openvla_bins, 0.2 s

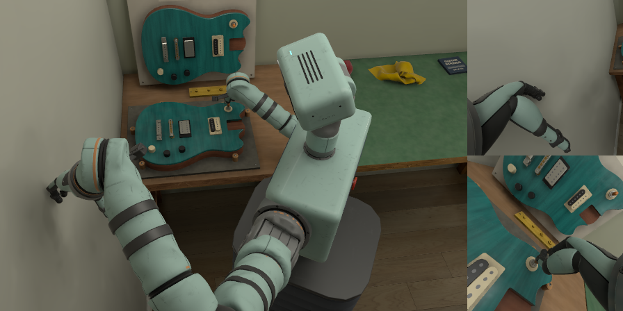R -11 -188 1654, -4 64 77, -8 -77 63, 0, tips 29 55 85, 17 35 54, 4 34 54. L -270 88 810, -2 64 77, 92 31 -24, 81, tips 13 10 103, 18 -89 104, 4 -90 105. Base. Camera 1223, 2 -65 -76

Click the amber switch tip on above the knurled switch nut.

127 133 132 129 122 133 0 128 128 128 128 128 128 128 128 128 128 128 128 128 128 128 255 128 128 128 128 128 128 128 128 128 128 128 128
